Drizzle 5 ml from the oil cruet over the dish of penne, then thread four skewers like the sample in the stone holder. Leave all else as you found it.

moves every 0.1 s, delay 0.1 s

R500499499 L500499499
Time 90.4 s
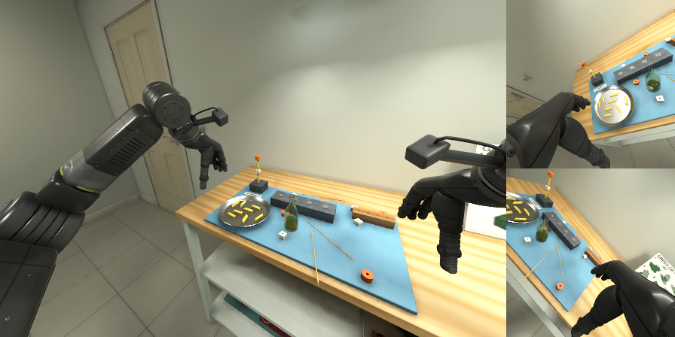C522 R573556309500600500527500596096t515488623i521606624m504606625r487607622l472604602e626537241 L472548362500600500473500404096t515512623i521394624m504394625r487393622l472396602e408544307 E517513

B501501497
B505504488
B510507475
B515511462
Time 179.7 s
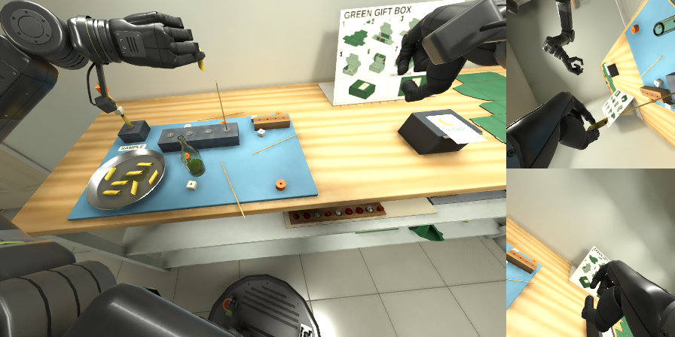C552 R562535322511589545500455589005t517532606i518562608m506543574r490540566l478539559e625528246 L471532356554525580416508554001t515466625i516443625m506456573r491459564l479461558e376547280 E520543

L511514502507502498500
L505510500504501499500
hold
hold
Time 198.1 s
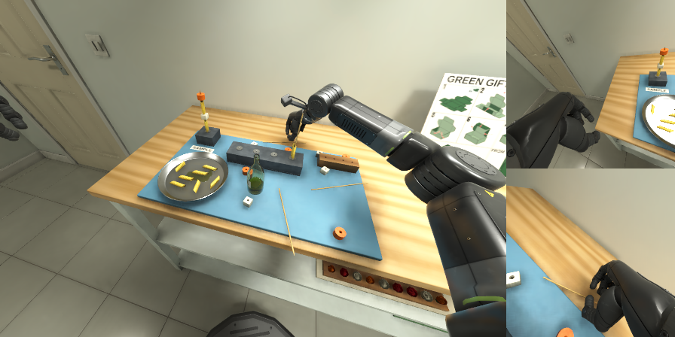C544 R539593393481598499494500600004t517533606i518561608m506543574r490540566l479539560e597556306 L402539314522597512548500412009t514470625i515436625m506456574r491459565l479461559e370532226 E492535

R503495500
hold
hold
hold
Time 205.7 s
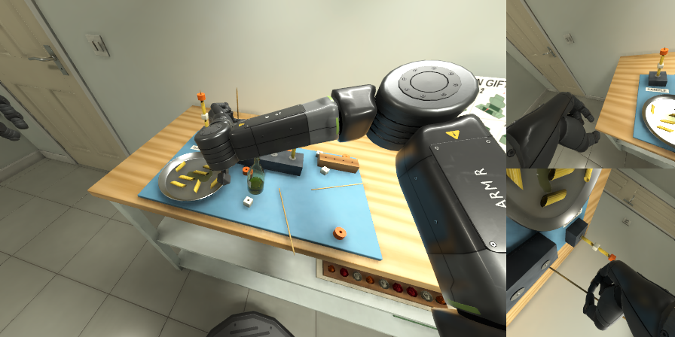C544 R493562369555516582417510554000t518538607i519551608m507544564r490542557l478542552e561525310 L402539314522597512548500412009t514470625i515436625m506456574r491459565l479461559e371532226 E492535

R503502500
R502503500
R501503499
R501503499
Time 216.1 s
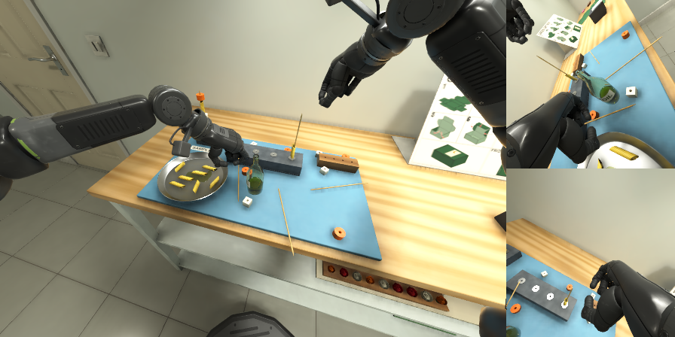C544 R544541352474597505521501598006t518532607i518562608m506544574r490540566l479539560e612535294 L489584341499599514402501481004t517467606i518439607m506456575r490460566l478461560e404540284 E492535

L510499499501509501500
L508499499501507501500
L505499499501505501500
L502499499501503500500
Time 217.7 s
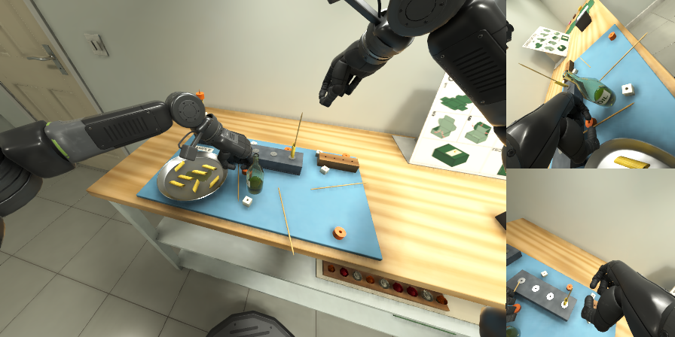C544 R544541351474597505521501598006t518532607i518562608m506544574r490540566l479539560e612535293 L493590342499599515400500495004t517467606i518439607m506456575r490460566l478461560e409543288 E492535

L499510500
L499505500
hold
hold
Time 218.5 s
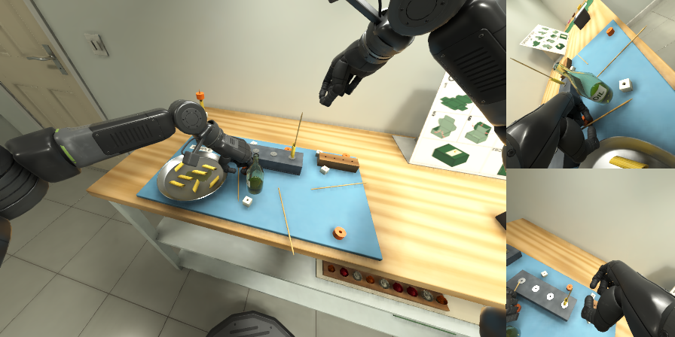C544 R544541351474596505521501598006t518532607i518562608m506544574r490540566l479539560e612535293 L493593343499599516400500495001t517465607i518440608m506456575r490460566l478461560e409546288 E492535

Li501505500
Li501505500
Lt500499500i501505500
Lt500498500
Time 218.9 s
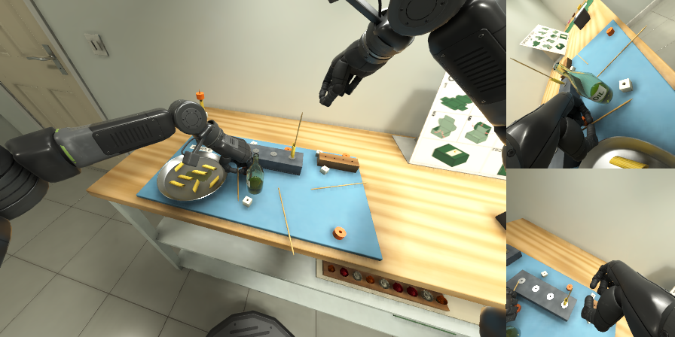C544 R544541351474596505521501598006t518532607i518562608m506544574r490540566l479539560e612535293 L493593343499599516400500495000t517462606i519446608m506456574r490460566l478461560e409546288 E492535

Lt500501500i500501500
Lt500498498i500502498m500500499r500500499l501500499
Lt500497497i500504497m500500497r500500497l501500497
L499497499
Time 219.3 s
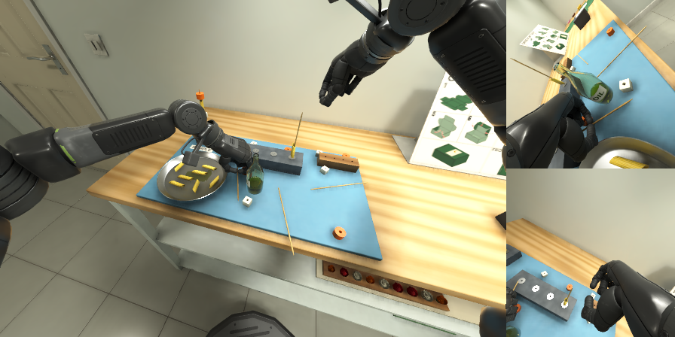C544 R544541351474596505521501598006t518532607i518562608m506544574r490540566l479539560e612535293 L493593343499599516400500495000t517462606i519448608m506456574r490460566l479461559e409546288 E492535

L499492498t501497499m500500497r500500497l501500497
L500485499m500500497r500500497l501500497
L500480499m500500497
L499482499m500500497r500500497l500500498
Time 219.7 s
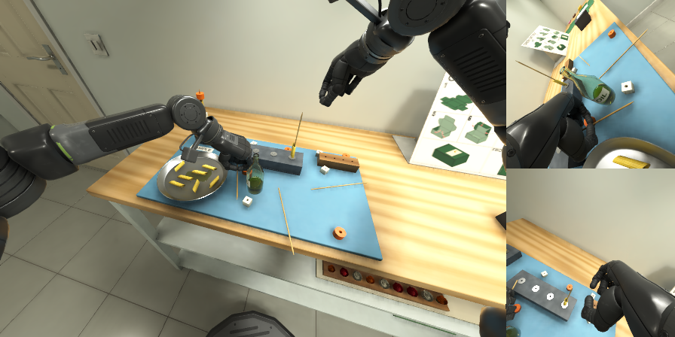C544 R544541351474596505521501598006t518532607i518562608m506544574r490540566l479539560e612535293 L493590343499599516400500495000t518461606i519448607m507456570r490460561l479461555e409545288 E492535

Lm500500497l500499498
hold
Lt500497499m500500497r500499499
hold
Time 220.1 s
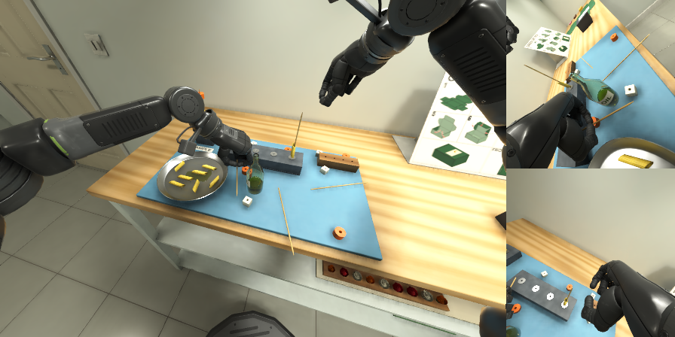C544 R544541351474596505521501598006t518532607i518562608m506544574r490540566l479539560e612535293 L493586343499599516400500495000t518461606i519448607m507456567r490460559l479460553e410543288 E492535

L500498499m500499498r500499499l500499499
L499493500499498496500
L498486501498497492500
L497481503497496487500r499499499e490506495
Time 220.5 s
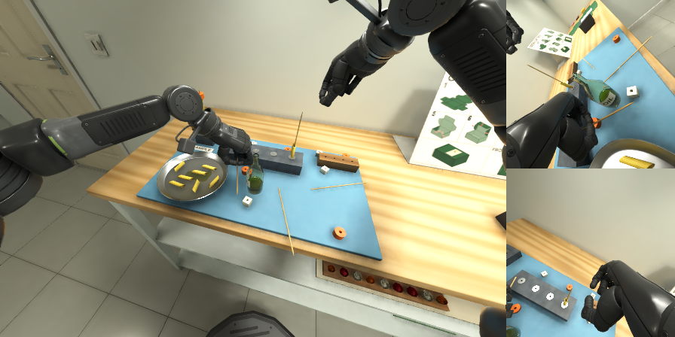C544 R544541351474596505521501598006t518532607i518562608m506544574r490540566l479539560e611535293 L493585343502599515400503493000t517461606i519448608m507455564r490459558l479459552e409543288 E492535

L497476504497495484500e489507494
L496474504496495482500e489510494
L496473504496495481500
L496475504495494481500
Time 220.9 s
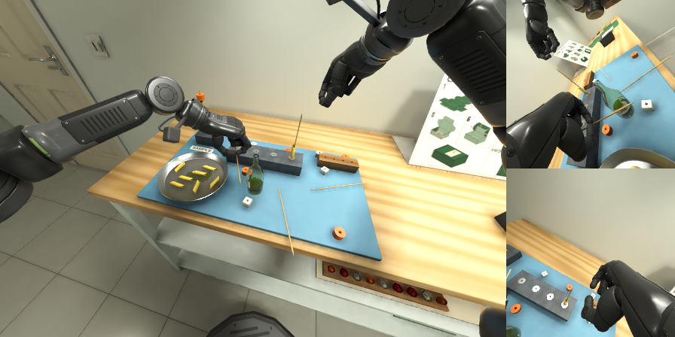C544 R544541352474596505521501598006t518532607i518562608m506544574r490540566l479539560e612535294 L493576345524596510404525486000t517461606i519448608m507455564r490459558l478459552e405546286 E492535

L497475504495494481500
L497475504496495481500
L497475504496495481500
L497475503496494482500
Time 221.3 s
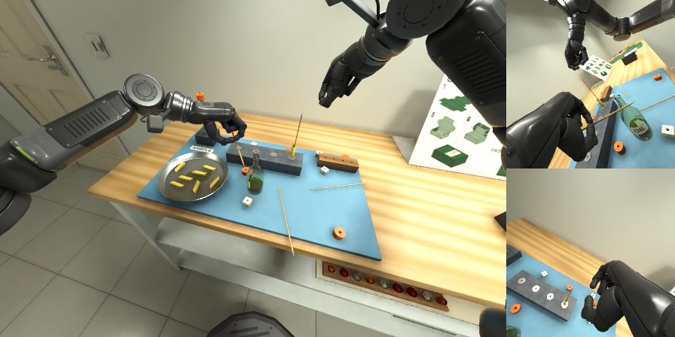C544 R544541352474596505521501598006t518532607i518562608m506544574r490540566l479539560e612535293 L493565347549587508416549476000t517461606i519448608m507455564r490459558l478459552e401553283 E492535

L497476504495494482500e494512495
L498476503495495481500
L498476504496495481500
L498477504496494482500
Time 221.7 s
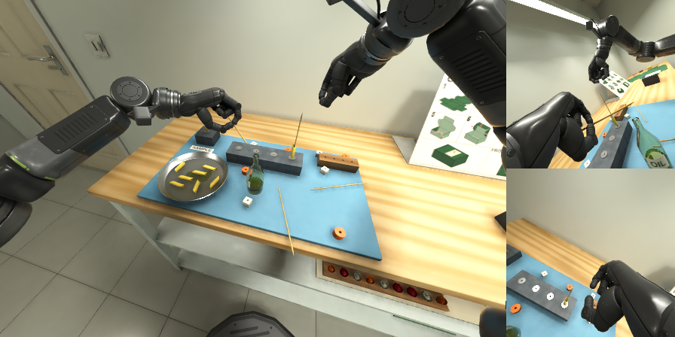C544 R544541351474597505521501598006t518532607i518562608m506544574r490540566l479539560e612535293 L493554349570571507434567466000t517461606i519448608m507455564r490459558l478459552e398558281 E492535

L498479504495493482500
L498482503495493482500e501524497
L499486504494493482500e503526497
L499490505494492483500e504528496
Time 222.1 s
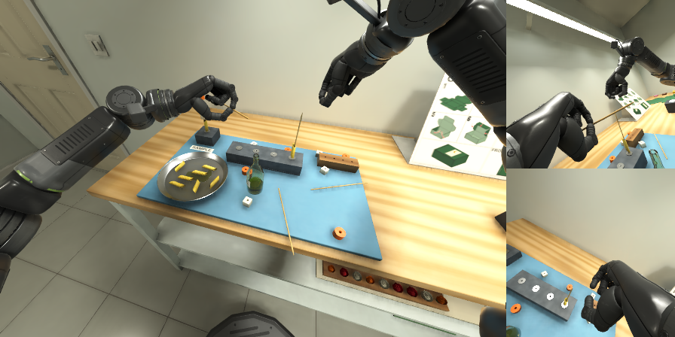C544 R544541351474597505521501598006t518532607i518562608m506544574r490540566l479539560e612535293 L493546351585552511457579456000t517461606i519448608m507455564r490459558l478459552e398566279 E492535

L499494505493491484500e504526495
L499499504492490485500e502522493
L500502504492489485500e500518493
L499506505492489485500e499516493
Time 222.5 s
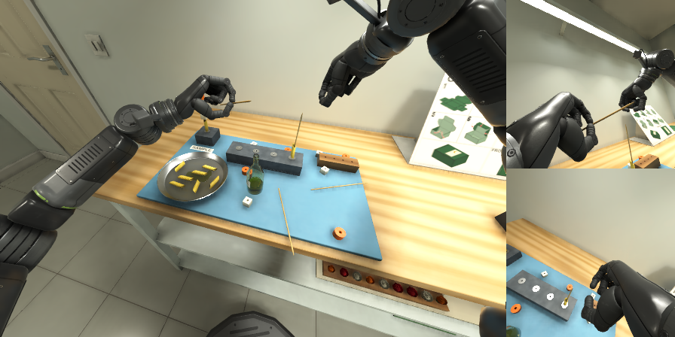C544 R544541351474596505521501598006t518532607i518562608m506544574r490540566l479539560e612535293 L493543354593533518482580443000t517461606i519448608m507455564r490459558l478459552e399576277 E492535

L499509505491489486500
L500508505491489486500
L500507504491489486500
L501508504491489486500
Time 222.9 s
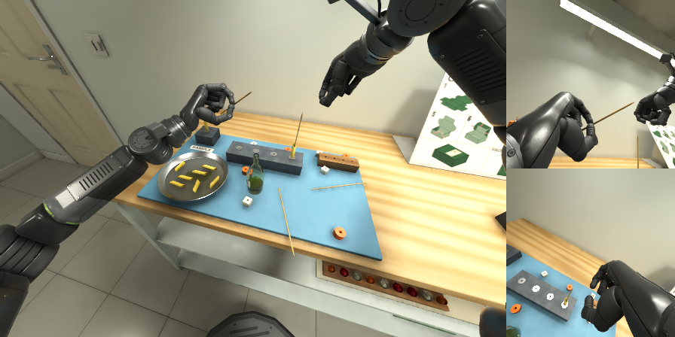C544 R544541351474597505521501598006t518532607i518562608m506544574r490540566l479539560e612535293 L493546357594516530509573433000t517461606i519448608m507455564r490458558l478459552e398581274 E492535

L500507505491489486500
L501508505491489487500
L500507504491489487500
L501507504491489486500
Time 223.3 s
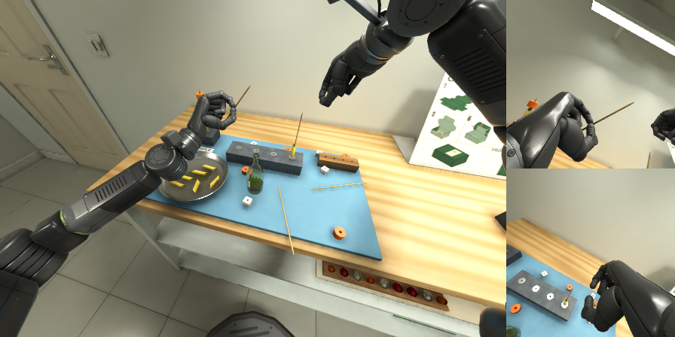C544 R544541351474597505521501598006t518532607i518562608m506544574r490540566l479539560e612535293 L493549360590503544533560427000t517461606i519448608m507455564r490459558l478459552e400585274 E492535

L501507504491489486500
L501507504491488486500
L500507505491488486500
L501507505491489486500
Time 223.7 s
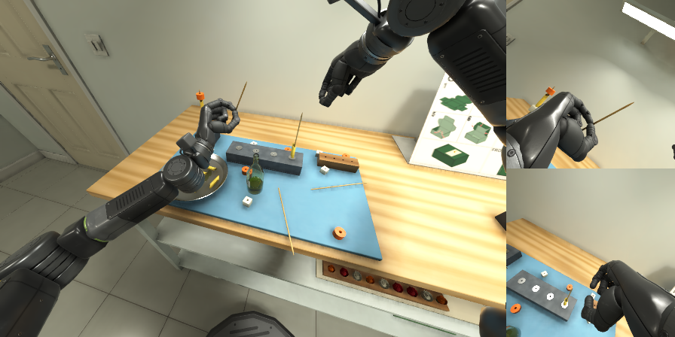C544 R544541351474597505521501598006t518532607i518562608m506544574r490540566l479539560e612535293 L493552363581492558556541428000t517461606i519448608m507455564r490459558l478459552e406590275 E492535

L501507505491489486500e528519503
L501507505491489487500
L501506505491489487500
L501506505492489487500
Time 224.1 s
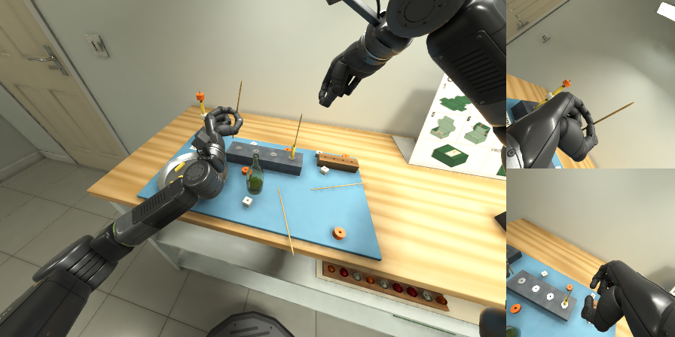C544 R544541352474596505521501598006t518532607i518562608m506544574r490540566l479539560e612535294 L493556366569486571573519434000t517461606i519448608m507455564r490459558l478459552e416598277 E492535

L501507504493490488500
L500512503494493491500
L499515502497496495500
L499511500499498498500
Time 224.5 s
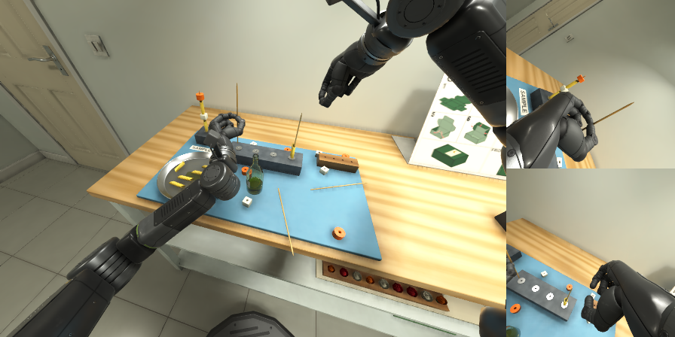C544 R544541352474596505521501598006t518532607i518562608m506544574r490540566l479539560e611535294 L493560368557484580582502442000t517461606i519448608m507455564r490459558l478459552e427603278 E492535

L499503499500499499500
hold
hold
hold
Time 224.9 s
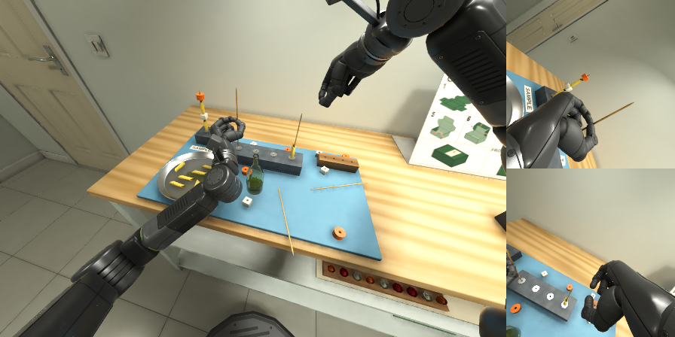C544 R544541352474596505521501598006t518532607i518562608m506544574r490540566l479539560e611535294 L493562369556483581583500444000t517461606i519448608m507455564r490459558l478459552e429604277 E492535

L500501499499500499500
L500502499
L500503499499500499500
L499503499
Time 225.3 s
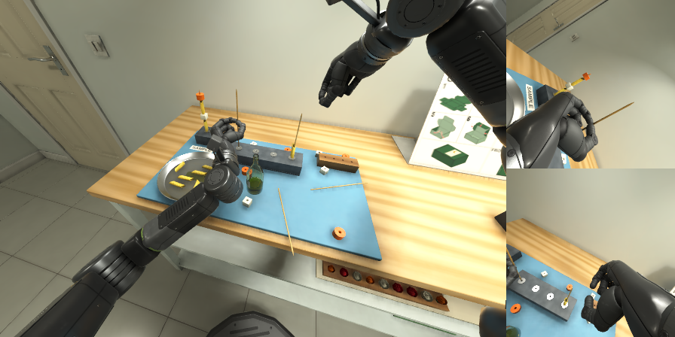C544 R544541352474596505521501598006t518532607i518562608m506544574r490540566l479539560e611535294 L493563369555483582583499444000t517461606i519448608m507455564r490459558l478459552e429605277 E492535

L499503499
L499504499
L499506499
L499508499
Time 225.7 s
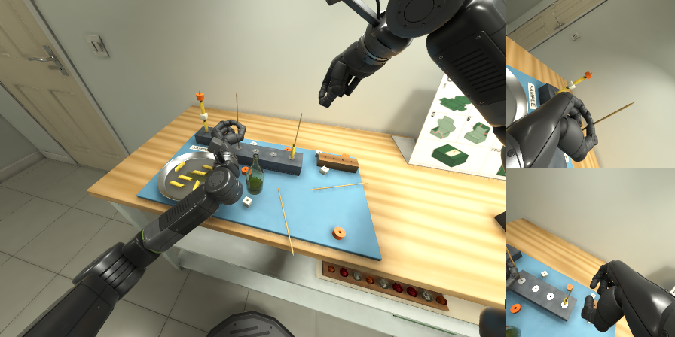C544 R544541352474596505521501598006t518532607i518562608m506544574r490540566l479539560e611535294 L493565369555484582583499444000t517461606i519448608m507455564r490459558l478459552e429606276 E492535

L499505498
hold
hold
hold
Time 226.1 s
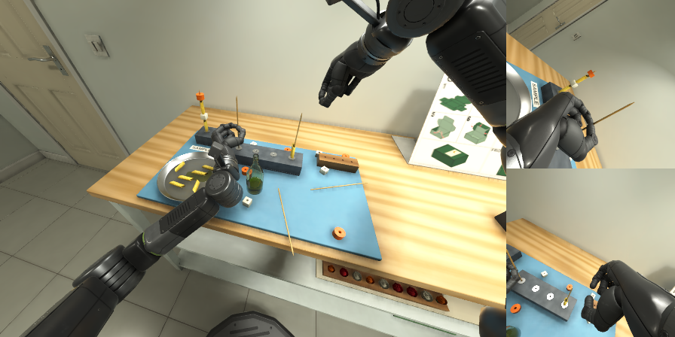C544 R544541352474596505521501598006t518532607i518562608m506544574r490540566l479539560e611535294 L493567369555484582583499444000t517461606i519448608m507455564r490459558l478459552e429607275 E492535

L499499499t500498499i500502499
L498499498t501500500i500501500
L498499497t500501500i500499500
L498499496t500502500i500498500
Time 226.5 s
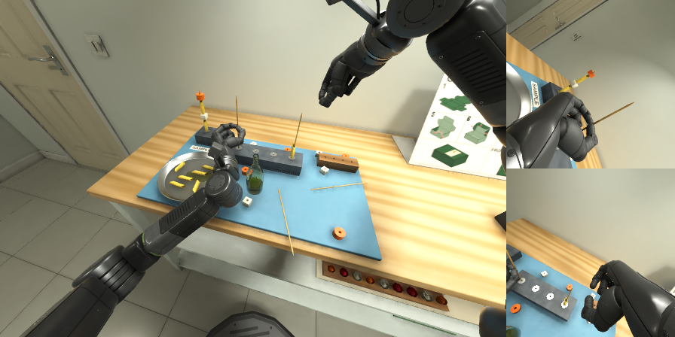C544 R544541352474596505521501598006t518532607i518562608m506544574r490540566l479539560e611535294 L492568368555484582583499444000t518462606i519448608m507455564r490459558l478459552e429607275 E492535

L495500493t500503500i500497500
L492500489t500506501i499493500m500500502r500500502l500500502
L486499480i499492500m500501505r500502503l500500503e483503491
L481497473t500503500m500500506r500501506l500501503
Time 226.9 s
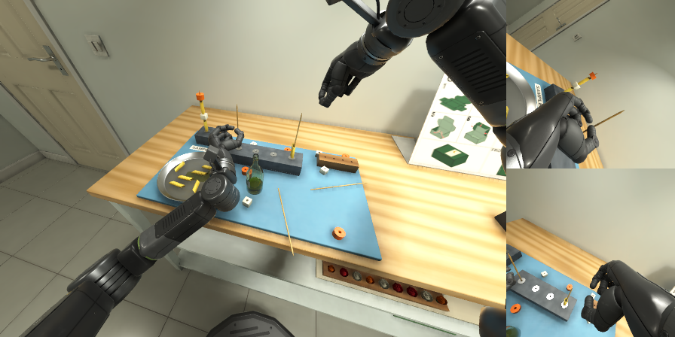C544 R544541352474596505521501598006t518532607i518562608m506544574r490540566l479539560e611535294 L490568365556484582583499444002t518466606i519443608m507455565r490459559l478459553e427608274 E492535

L481493474m500500506l500500503
L486490480m500501505r500500504l501502503
L492492489l501501503
L497496495m499500502r500500502l501501503
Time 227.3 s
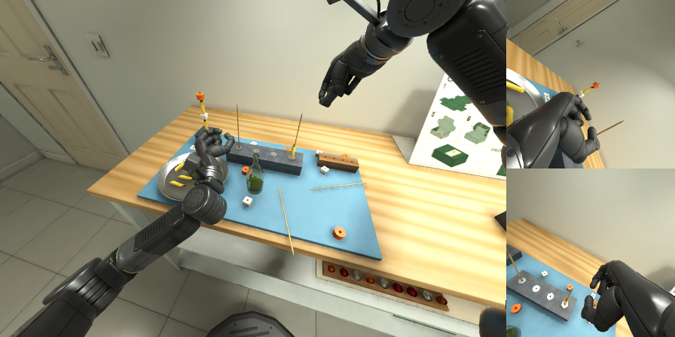C544 R544541352474596505521501598006t518532607i518562608m506544574r490540566l479539560e612535294 L484565356555484582583499444005t518468606i518438608m507456573r490460564l478460557e419609269 E492535

hold
Lm500500501
hold
Lt500501502i499499502
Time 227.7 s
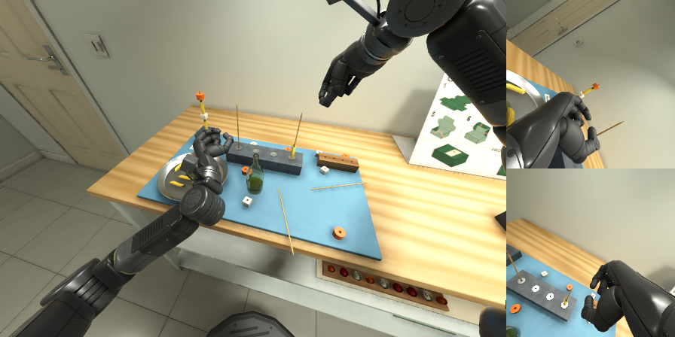C544 R544541352474596505521501598006t518532607i518562608m506544574r490540566l479539560e611535294 L484565355555484582583499444005t518468606i518438608m506457574r490460566l479461560e418609268 E492535

Lt501507509i498490511
Lt501522517i497474517
Lt499535516i497465513
Lt498535507i500471504
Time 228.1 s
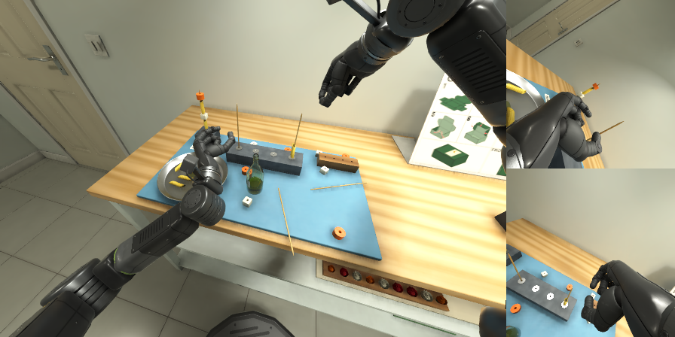C544 R544541352474596505521501598006t518532607i518562608m506544574r490540566l479539560e611535294 L484565355555484582583499444029t519482620i515419624m506457574r490460566l479461560e418609269 E492535

Lt497523500
Lt498511498i501492498
hold
hold
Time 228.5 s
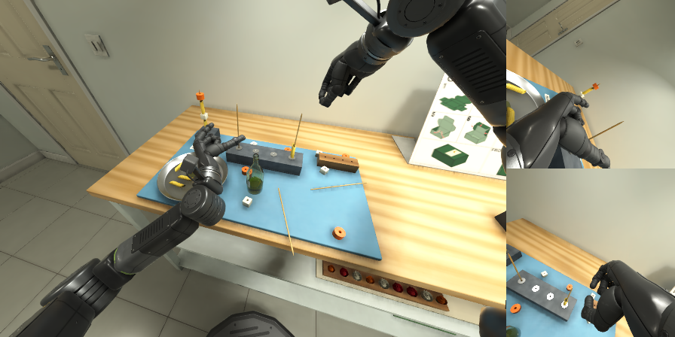C544 R544541352474596505521501598006t518532607i518562608m506544574r490540566l479539560e611535294 L484565355555484582583499444070t515512623i515396624m506457574r490460566l479461560e418609269 E492535

hold
hold
hold
hold
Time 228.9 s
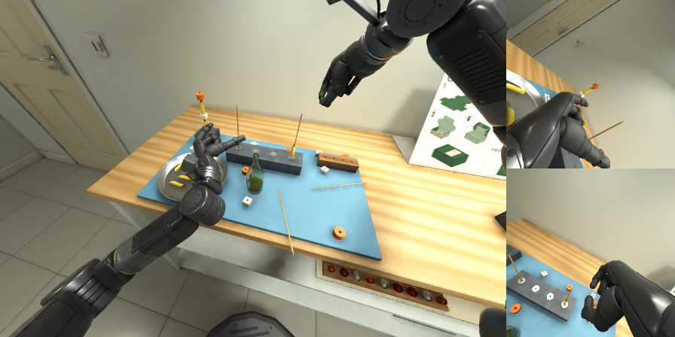C544 R544541352474596505521501598006t518532607i518562608m506544574r490540566l479539560e611535294 L484565355555484582583499444071t515512623i515395623m506457574r490460566l479461560e418609269 E492535

hold
hold
L500495498503503501500t500499500i500504501
L501490496506506503500t500494501i500513502
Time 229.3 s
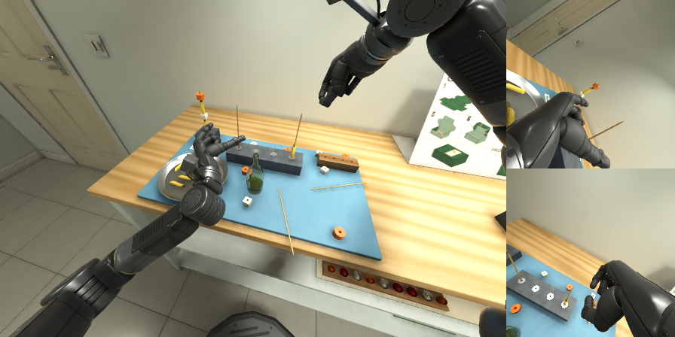C544 R544541352474596505521501598006t518532607i518562608m506544574r490540566l479539560e611535294 L484565355556483581582499443071t515512623i515395623m506457574r490460566l479461560e418609269 E492535

L502485494510508505500t500489501i500518502
L503481492512510505500t500485501i500515501
L504480492513512506500t500487500i500512500
L504479492513513507500t500488500i500511500
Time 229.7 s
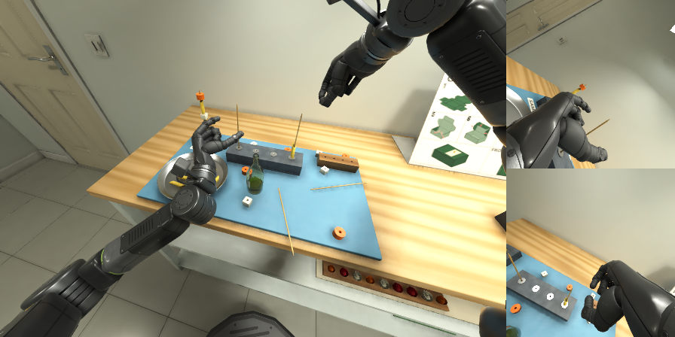C544 R544541352474596505521501598006t518532607i518562608m506544574r490540566l479539560e612535294 L486558353567477571574513434049t515499624i515413626m506457574r490460566l479461560e413606267 E492535

L504479492513513507500t500487500i500511500
L503480491513513507500t500487500i500512500
L503482491513513508500t500489500i500512500
L503483491512513509500t500491500i500511500
